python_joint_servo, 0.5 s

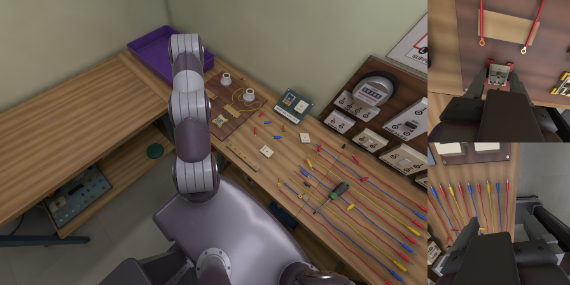R joints 40 14 19 102 0 44 42, 347 -427 172, 1 0 -100, -99 -13 -1, 94. L joints 51 54 8 78 1 39 -52, 372 565 20, 1 0 -100, 0 -100 0, 54. Torso joints 686. Base. Camera -12 47 730, 34 34 -88, 71 -70 0
right.servo_j([0.699, 0.250, 0.329, 1.780, 0.007, 0.772, 0.738])
right.gripper.move(0.094)
left.servo_j([0.885, 0.948, 0.146, 1.354, 0.018, 0.682, -0.900])
left.gripper.move(0.054)
torso.move(0.686)
base.move(0.000, 0.000, 0.000)

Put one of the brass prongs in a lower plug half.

left.servo_j([0.842, 0.816, 0.176, 1.481, 0.017, 0.655, -0.866])
left.gripper.move(0.018)
